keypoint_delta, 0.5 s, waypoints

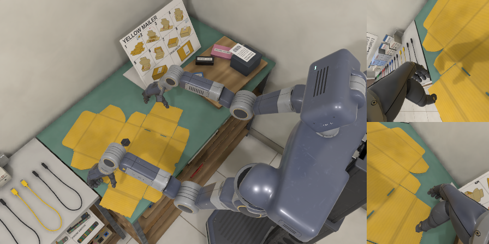R -125 1185 843, 11 99 -4, -92 12 37, 91, tips 15 -6 125, 21 100 125, 4 99 125, -12 100 122, -28 100 105. L -307 1183 455, 12 94 -32, 90 -24 -36, 49, tips 15 -14 124, 21 -78 126, 4 -79 125, -12 -79 122, -27 -81 109. Base. Camera 2039, 0 85 53, 100 0 0

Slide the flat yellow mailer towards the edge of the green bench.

R497545502495500499503499495t500500499i500500500m500500500r500500500l500500500 L498544501496500501504498498t500498500i500501500m500503499r500501500l500500500
